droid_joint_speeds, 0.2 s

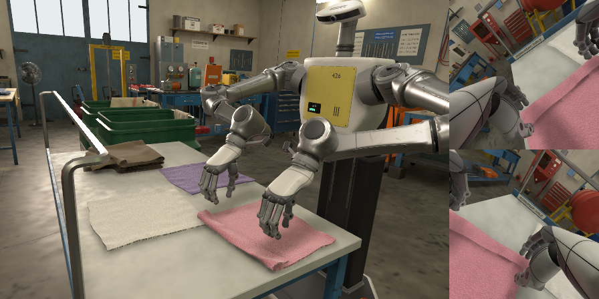R joints 73 22 -82 97 39 -79 91, 644 92 883, -5 -1 -100, 99 10 -5, 37, tips 14 24 134, 25 78 135, 6 78 135, -11 78 131. L joints 53 70 -73 121 36 -65 82, 617 296 883, -5 0 -100, -99 -10 5, 37, tips 14 -24 134, 25 -77 135, 7 -77 135, -11 -78 132. Torso joints 718. Base. Camera 1075 747 1236, -53 -80 -26, -84 54 4

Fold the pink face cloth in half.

[-0.10, -0.02, -0.07, 0.16, -0.22, -0.11, 0.18, 0.64, 0.000, 0.000, 0.000, 0.000, 0.000, 0.000, 0.000, 0.000, 0.000, 0.000, 0.000, 0.000, -0.16, 0.02, -0.01, 0.12, -0.26, -0.01, 0.14, 0.64, 0.000, 0.000, 0.000, 0.000, 0.000, 0.000, 0.000, 0.000, 0.000, 0.000, 0.000, 0.000, 0.000, 0.000, 0.000, 0.00]
